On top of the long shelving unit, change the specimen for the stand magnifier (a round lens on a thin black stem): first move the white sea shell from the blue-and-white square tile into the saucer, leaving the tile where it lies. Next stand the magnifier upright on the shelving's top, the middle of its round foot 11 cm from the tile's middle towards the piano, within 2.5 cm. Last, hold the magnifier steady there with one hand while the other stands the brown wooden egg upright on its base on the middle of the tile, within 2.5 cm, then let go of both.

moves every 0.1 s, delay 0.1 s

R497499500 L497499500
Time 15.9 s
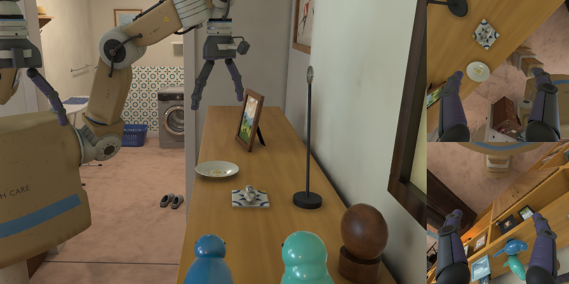C517 R415542410500600500572500569126t500426646i500574647e354514408 L501542472500600501428500430126t500575646i500426647e443512484

L498499501
L502500505502501499500
L509504511505502498500
L516508518507503497500e507502504
L522511523509505496500e508501508
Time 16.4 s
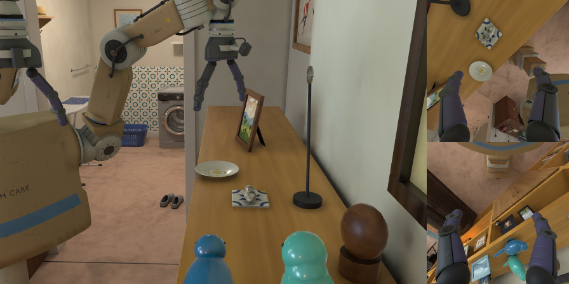C517 R415542410500600500572500569126t500426646i500574647e354514408 L505544476501600505427505432126t500575646i500426647e444512485

L527514526509507495500e509501508
L532517525509509494500e511502508
L534521521507512493500e512503509
L533526515503514492500e512504510
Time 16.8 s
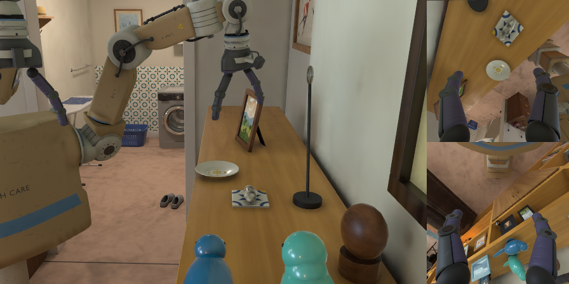C517 R415542410500600500572500569126t500426646i500574647e354514408 L516550485507598517422516440126t500575646i500426647e447513488

L530531508498515493500e512504512
L523533499493515495500e513504512
L514533491489515496500e513504512
L504532484485514498500e512504512
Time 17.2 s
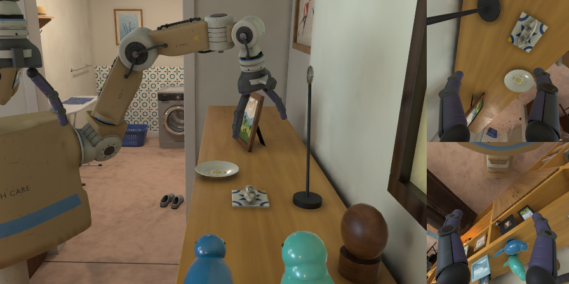C517 R415542410500600500572500569126t500426646i500574647e354514408 L530563489519597513412522457126t500575646i500426647e452514492

L494528479482513501500e512504513
L487523478480511503500e512505513
L482517478481508505500e511505512
L480511480482507506500e510505511
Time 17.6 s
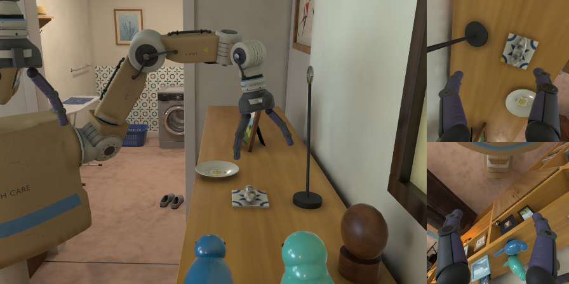C517 R415542410500600500572500569126t500426646i500574647e354514408 L530576480518597487406514470126t500575646i500426647e456515496

L482506485486505505500e509505510
L485503490489503504500e508505508
L490500494494502503500e506504506
hold
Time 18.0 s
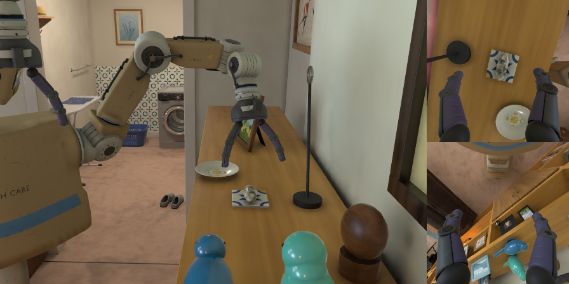C517 R415542410500600500572500569126t500426646i500574647e354514408 L523579473510593465403501475126t500575646i500426647e458516499

hold
L498499500499500500500
hold
L497500500t500495500i500505500
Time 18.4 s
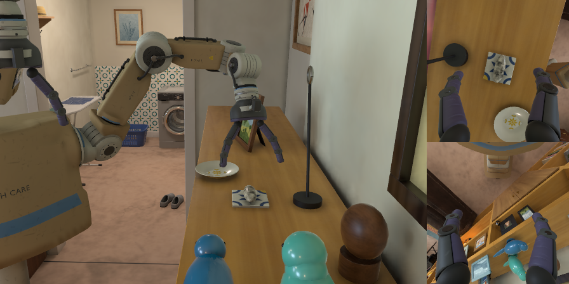C517 R415542410500600500572500569126t500426646i500574647e354514408 L522579472509593464403500476126t500575646i500426647e458517500

L497503500
L497507500t500495500i500505500
L497509500t500496500i500504500
L497509499i500505500
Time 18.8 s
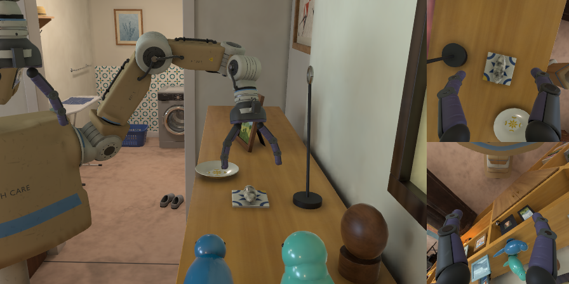C517 R415542410500600500572500569126t500426646i500574647e354514408 L522581472509593463403500476121t500569646i500431647e458517499

L497509499t500497500
L497509500t500497500i500504500
L496510500t500497500i500504500
L496509500t500497500i500504500
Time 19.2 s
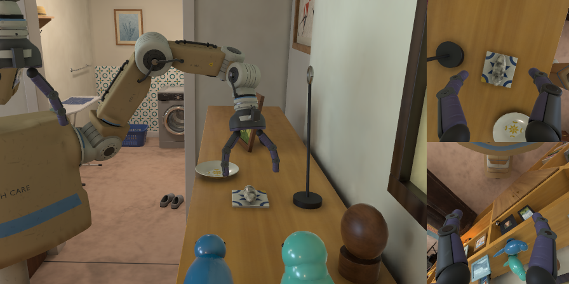C517 R415542410500600500572500569126t500426646i500574647e354514408 L522587472509593463403500476111t500565646i500437647e459518495

L497508500t500497500i500504500
L497508499t500497500i500504500
L497508499t500497500i500504500
L497507500t500503500i500504500
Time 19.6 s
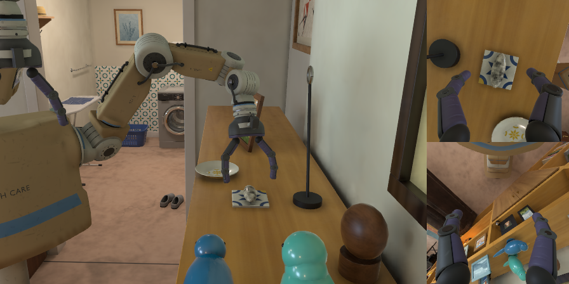C517 R415542410500600500572500569126t500426646i500574647e354514408 L522590472509593463403500476103t500561646i500441647e459518493

L497507500i500504500
L498506499i500504500
L498505499i500504500
L497505500i500504500
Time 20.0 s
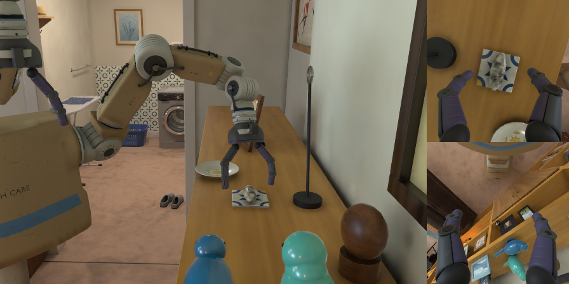C517 R415542410500600500572500569126t500426646i500574647e354514408 L521594472509593463403500476101t500564646i500446647e460519490

L497505500i500505500
L498505500i500505500
L498504499i500505500
L498503499i500505500
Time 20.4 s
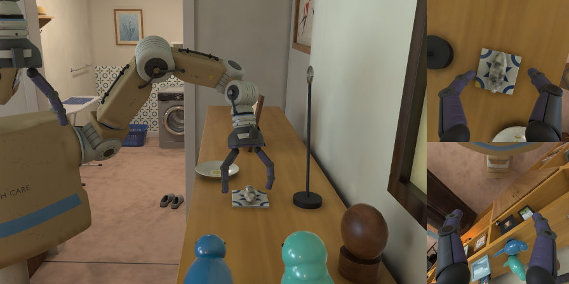C517 R415542410500600500572500569126t500426646i500574647e354514408 L521597471509593463403500476096t500564646i500451647e461520489

L498503499i500505500
L497503500i500505500
L497502500i500505500
L498501500i500505500
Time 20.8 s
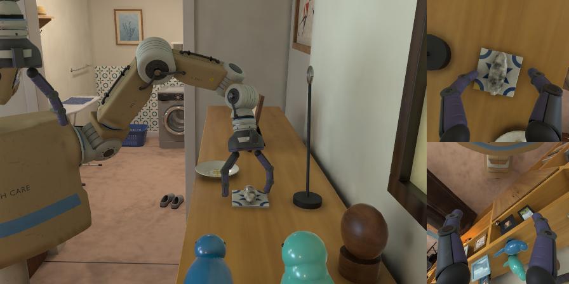C517 R415542410500600500572500569126t500426646i500574647e354514408 L521599471509593463403500476091t500564646i500457647e461521488

Li500505500
Li500505500
Li500505500
Li500505500
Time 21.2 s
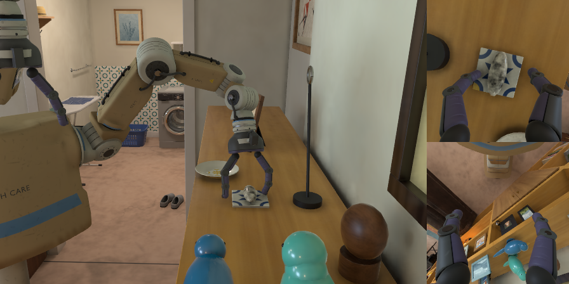C517 R415542410500600500572500569126t500426646i500574647e354514408 L521600471509593463403500476086t500564646i500461647e461521488

Li500505500
Li500505500
Li500505500
Li500505500
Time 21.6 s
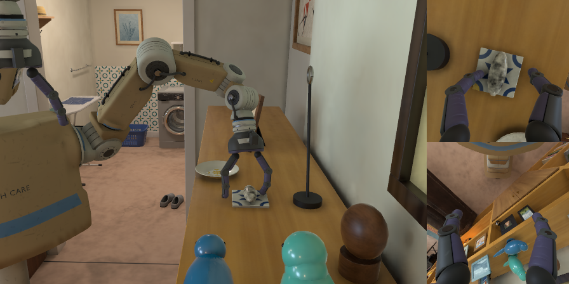C517 R415542410500600500572500569126t500426646i500574647e354514408 L521600471509593463403500476080t500564646i500468647e461521488

Li500505500
Li500505500
Li500505500
Li500505500
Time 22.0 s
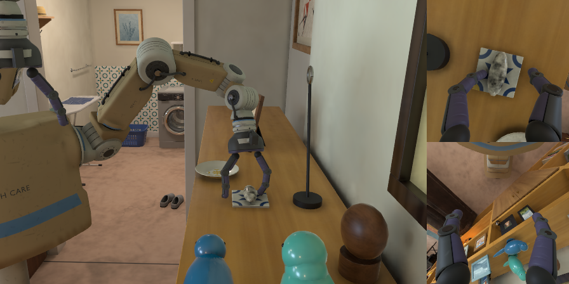C517 R415542410500600500572500569126t500426646i500574647e354514408 L521600471509593463403500476075t500564646i500472647e461521488

Li500505500
Li500505500
Li500506500
Li500506500
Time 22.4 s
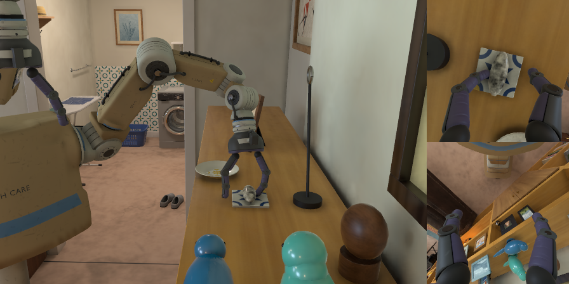C517 R415542410500600500572500569126t500426646i500574647e354514408 L521600471509593463403500476069t500564646i500478647e461521488

Li500506500
Li500506500
Li500506500
Li500506500
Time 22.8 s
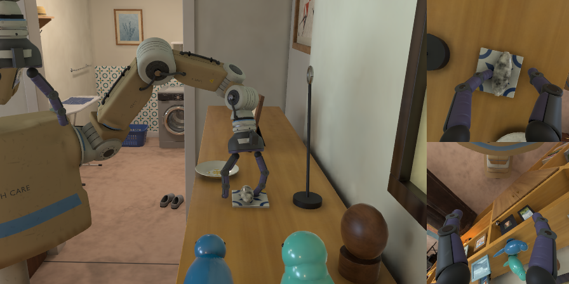C517 R415542410500600500572500569126t500426646i500574647e354514408 L521600471509593463403500476063t500564646i500485647e461521488

L496498500i500506500
L495497500i500506500
Li500506500
Lt500489500i500504499
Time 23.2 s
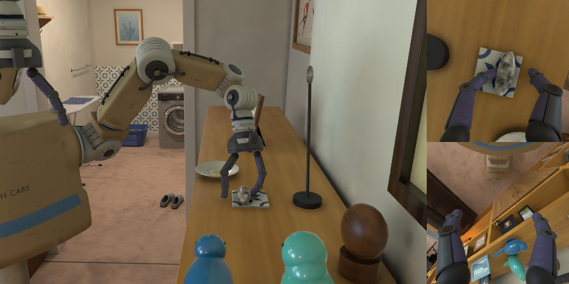C517 R415542410500600500572500569126t500426646i500574647e354514408 L521599471509593463403500476057t500564646i500491647e461521487

Lt500484500i500508496
Li500503499
Lt500490499
Lt500493500
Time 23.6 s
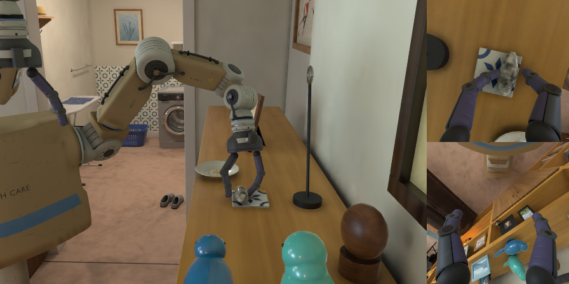C517 R415542410500600500572500569126t500426646i500574647e354514408 L521599471509593463403500476036t500549646i500497645e461521487

Lt500494500i500499501
Lt500495500
Lt500495500
Lt500495500
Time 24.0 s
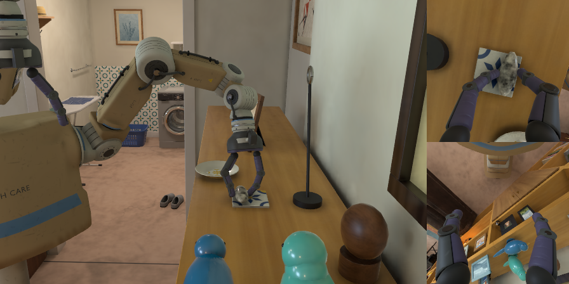C517 R415542410500600500572500569126t500426646i500574647e354514408 L521599471509593463403500476031t500543646i500496647e461521487

Lt500498500i500504498
Lt500495499i500510495
Li500511494
Lt500494499i500510495
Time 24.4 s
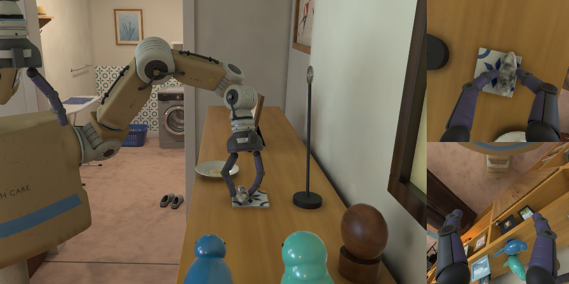C517 R415542410500600500572500569126t500426646i500574647e354514408 L521599471509593463403500476028t500541646i500497646e461521487

Lt500493499i500509496
L498493500
L498486501
L496480504i500510496
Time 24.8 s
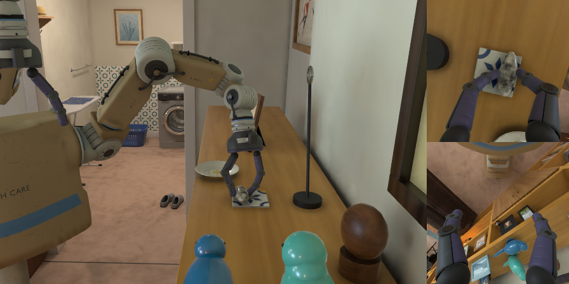C517 R415542410500600500572500569126t500426646i500574647e354514408 L521598471509593463403500476027t500541646i500497646e460520488

L495475508501498500500t500493500
L491478518501496500500
L487483530501493500500t500492499e488489514
L484491539500492500500i500510495
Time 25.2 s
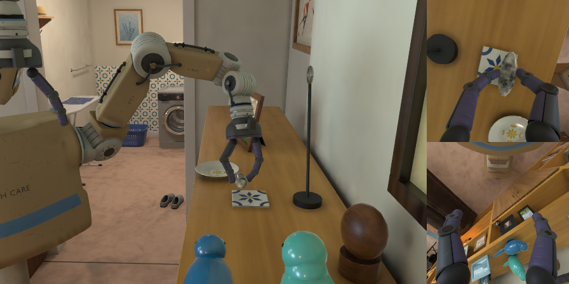C517 R415542410500600500572500569126t500426646i500574647e354514408 L520590475510593464404500473027t500541646i500498646e457517491

L482496543501491501500t500491499i500511495
L482499544501490501500i500512494
L483500543502490501500
L484500543502491501500
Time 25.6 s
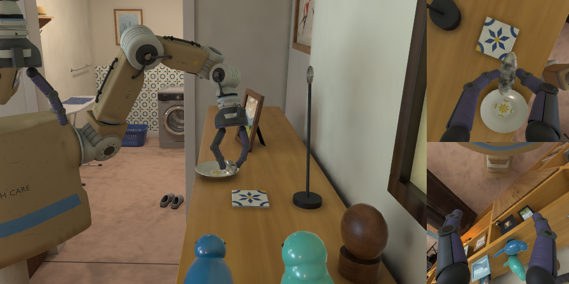C517 R415542410500600500572500569126t500426646i500574647e354514408 L513588492514593466408500460026t500541646i500497646e451513495

L483500543502491501500e495496512
L484505539501491501500
L486512534501492501500
L490518524502495500500
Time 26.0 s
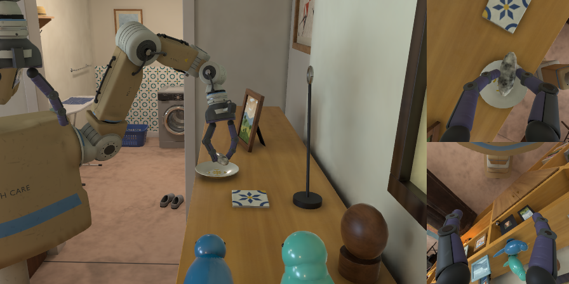C517 R415542410500600500572500569126t500426646i500574647e354514408 L507589510518593469414499448026t500541646i500497646e449511500

L494521511502498500500
L497518503
L498512500
L497506500
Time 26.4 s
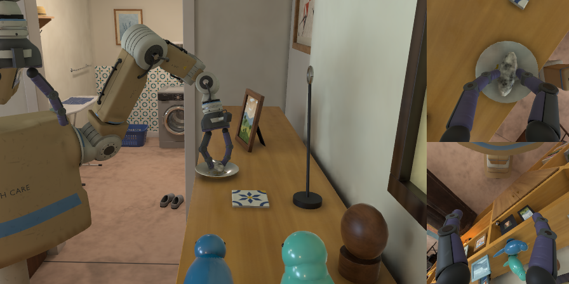C517 R415542410500600500572500569126t500426646i500574647e354514408 L505598517519594472417500444026t500541646i500497646e453513499

hold
hold
hold
hold
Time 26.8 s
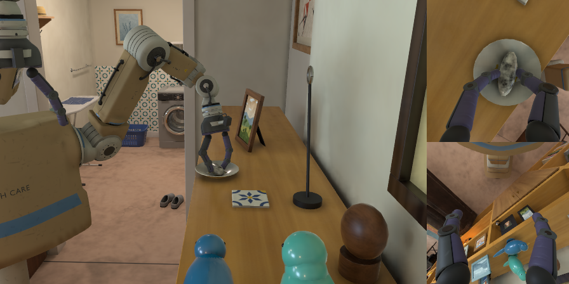C517 R415542410500600500572500569126t500426646i500574647e354514408 L505600517519594472417500444026t500541646i500498646e454514499

hold
L499499500
L499499499
hold
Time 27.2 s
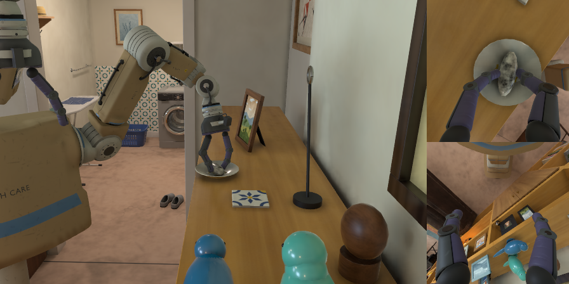C517 R415542410500600500572500569126t500426646i500574647e354514408 L505600517519594472417500444026t500541646i500498646e454514499

hold
Lt500492499i500510495
Lt500497500i500504498
Lt500501500i500499500
Lt500503500i500497500
Lt500505500i500495500
Lt500514500i500475500
Lt500524500i500456500
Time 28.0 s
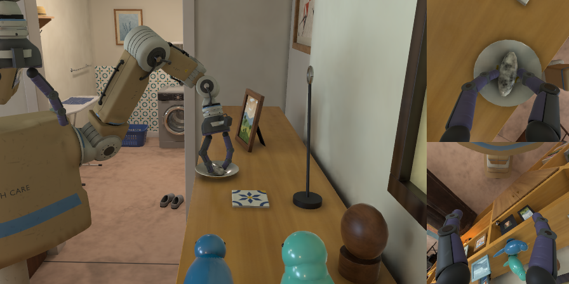C517 R415542410500600500572500569126t500426646i500574647e354514408 L505600516519594472417500444034t500545646i500494646e454514499

Lt500525500i500454500
Lt500516499
Lt500515498i500467500
Lt500515496i500467498
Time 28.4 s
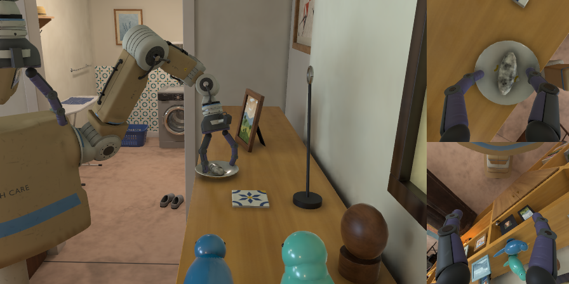C517 R414542410500600500572500569126t500426646i500574647e354514408 L505599516519594472417500445078t500561648i500466646e454514499

L500504501500499500500t500516495i500465497
Lt500517494i500462496
Li500459495
Lt500513495i500458494
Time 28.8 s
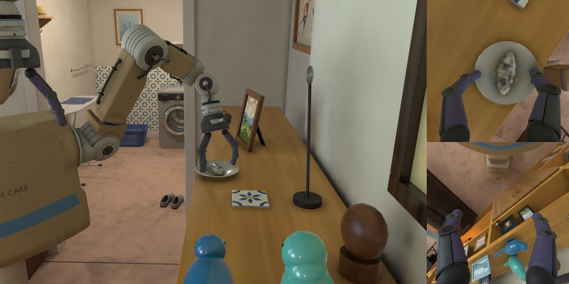C517 R414542410500600500572500569126t500426646i500574647e355514408 L505598516519594471417500444091t500568647i500460646e454514500

Li500456492
Lt500507497i500458491
Lt500496501i500485496
L498500501t500488504i500506503
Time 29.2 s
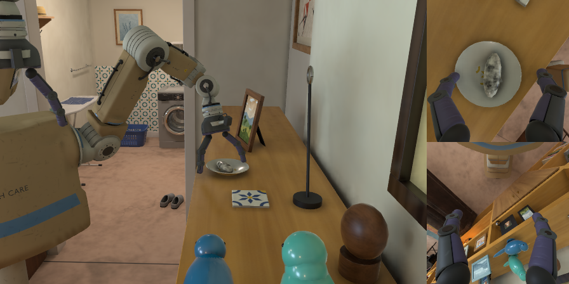C517 R415542410499600500572500569126t500426646i500574647e355515408 L506600516519594472417500444126t500578643i500418639e455514499

Lt500485503i500515505
Lt500486502i500519506
Li500524506
Lt500492500i500526506
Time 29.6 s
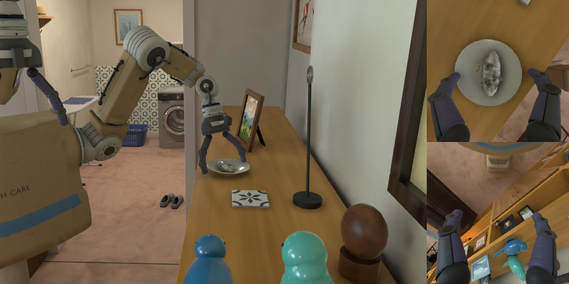C517 R415542410500600500572500569126t500426646i500574647e354514408 L505600517520594472417501444120t500562646i500425642e454514498

Li500524504
Lt500497500i500521503
Lt500506501i500512502
Lt500504502i500514502
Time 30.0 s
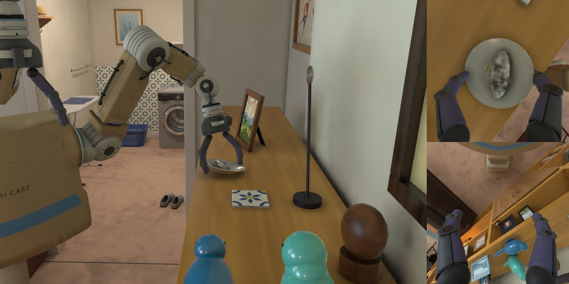C517 R415542410500600500572500569126t500426646i500574647e354514408 L505600517520594472417501444105t500560645i500438645e454514498

Lt500497503i500518503
L497498499i500519502
L498490498t500492502
L500478497499499500500i500519502
L500472494496492496500t500491501i500516501
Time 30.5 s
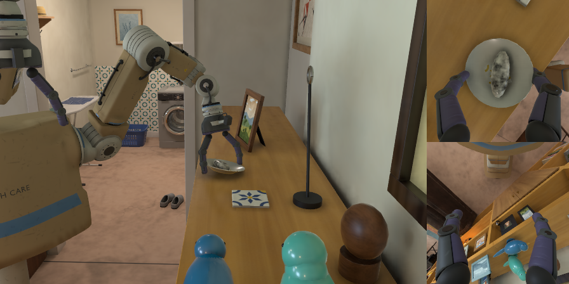C517 R415542410500600500572500569126t500426646i500574647e354514408 L505598516520594472417501444102t500563647i500444647e453514498

L499472490492483492500t500491499i500508500e480491494
L497477485488475490500t500498498i500489499e477492487
L497483482484470489500
L499488481482468491500e482497480
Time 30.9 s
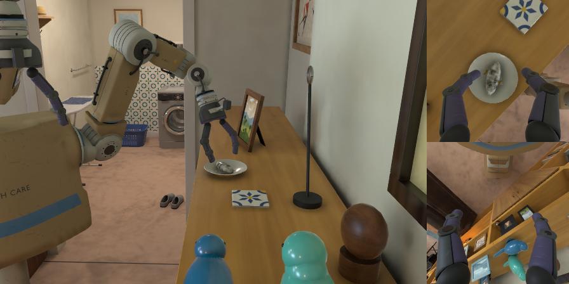C517 R415542410500600500572500569126t500426646i500574647e354514408 L506587511539587468436500423082t500553647i500454647e441509494

L502489482480467493500e490502477
L506489481477468496500
L508489482474470499500
L509489483473472502500
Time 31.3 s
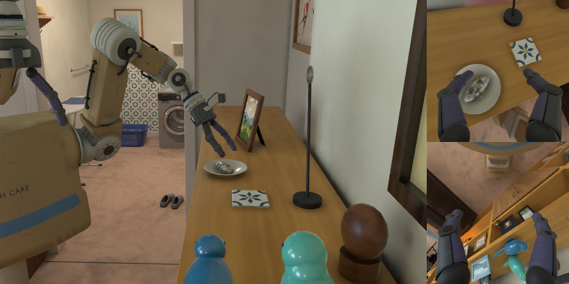C517 R415542410500600500572500569126t500426646i500574647e354514408 L509582503561572468478477405093t500555646i500445647e437510486

L511489484472474503500
L512490484470474504500
L513492484469475505500
L514494485469476506500
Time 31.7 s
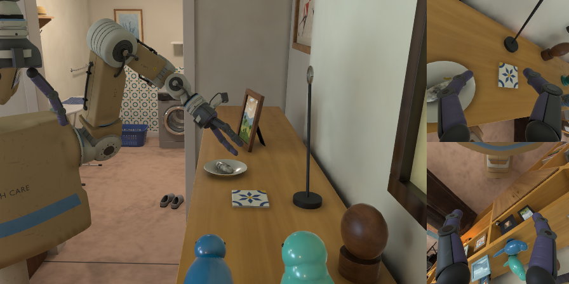C517 R415542410500600500572500569126t500426646i500574647e354514408 L515579496571561466515439422093t500555646i500445647e437511482

L515498487470476508500
L516501488471476510500e509507489
L516503488471477513500
L518504488471477516500
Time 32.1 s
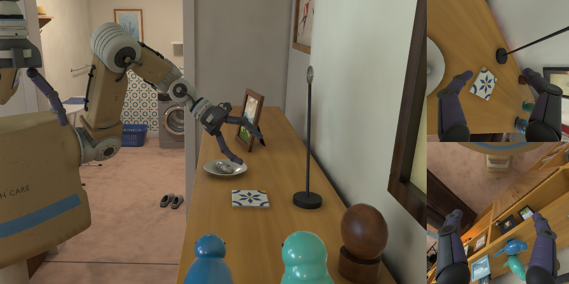C517 R415542410500600500572500569126t500426646i500574647e354514408 L522578491575556466542419459093t500555646i500445647e440513479

L520506490473479518500
L523507491473481522500
L524508492474483524500e526505517
L526510493476486527500e530504533
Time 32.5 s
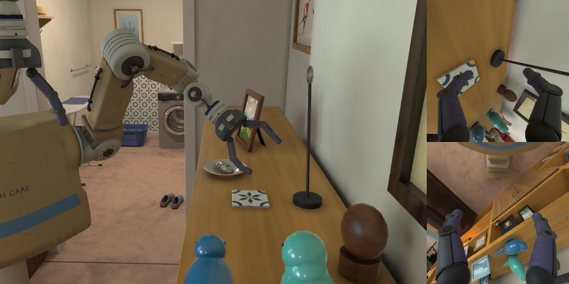C517 R415542410500600500572500569126t500426646i500574647e354514408 L531582486570562465569428509093t500555646i500445647e447516477

L527512493477490529500e539509546
L528515493479494529500e547519554
L527519492482498527500
L524519492486500522500
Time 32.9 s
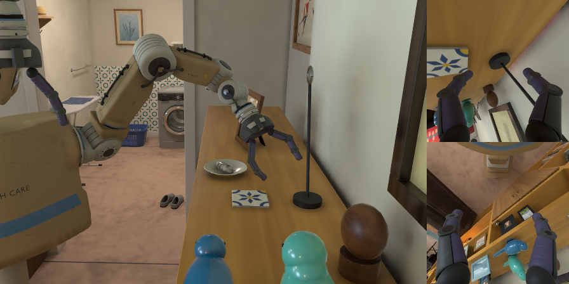C517 R415542410500600500572500569126t500426646i500574647e354514408 L545589482544574450588475540093t500556646i500445647e468524501

L519517494489501517500
L510509497493501510500
hold
hold
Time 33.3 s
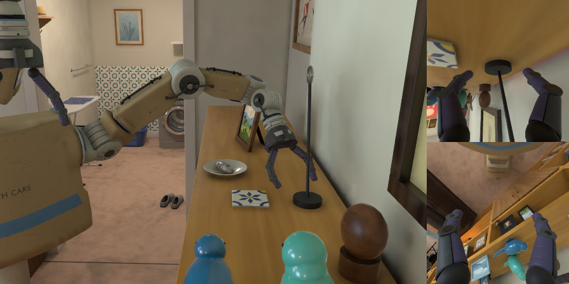C517 R415542410500600500572500569126t500426646i500574647e353514408 L552596480527575439591501541093t500556646i500445647e478537514

hold
L497499500
hold
hold
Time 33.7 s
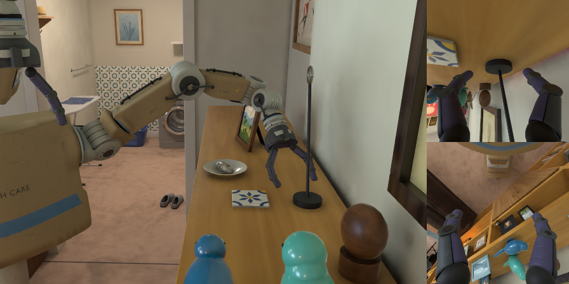C517 R414542410500600500572500569126t500426646i500574647e353514408 L552595479527574439591500541093t500556646i500445647e478536514

L498500502
hold
hold
hold
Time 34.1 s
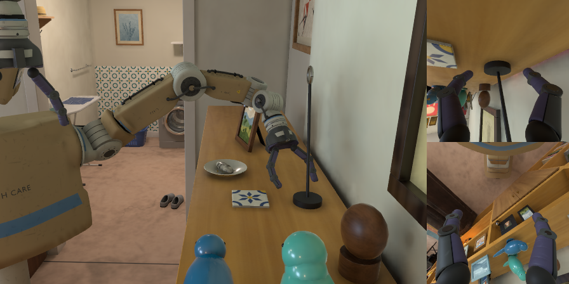C517 R415542410500600500572500569126t500426646i500574647e353514408 L552596480527574439591500541093t500556646i500445647e478537514

hold
L500504492t500499500i500501500
L504510485t500491500i500513501
L506512480t500495500i500505500
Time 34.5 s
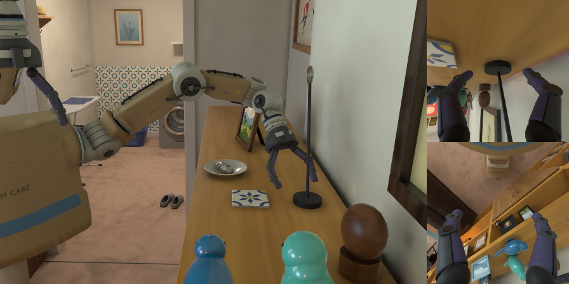C517 R415542410500600500572500569126t500426646i500574647e354514408 L552597479527574439591500541093t500555646i500445647e479537514

L506511479t500491500i500513500
L504509483t500481498i500527496
L502506488t500501500i500503500
L500501494i500491500
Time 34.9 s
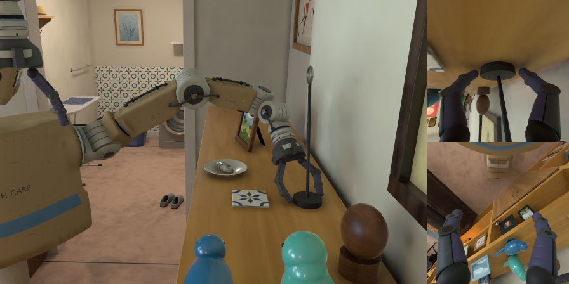C517 R415542410500600500572500569126t500426646i500574647e353514408 L556603471527575439591500540067t500544646i500459647e482542509

Lt500509500i500486500
Li500486500
Lt500501500i500489500
Lt500493500i500502500
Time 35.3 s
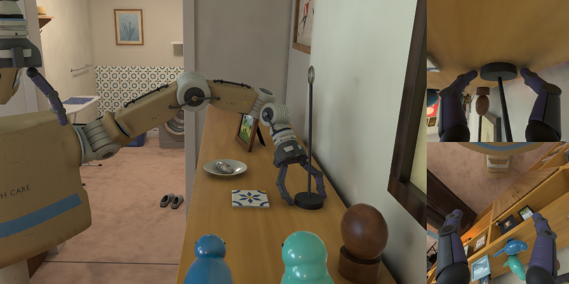C517 R415542410500600500572500569126t500426646i500574647e354514408 L557603469527574439591500541082t500551646i500452646e482543509

hold
L497499500
Li500505500
Li500506500
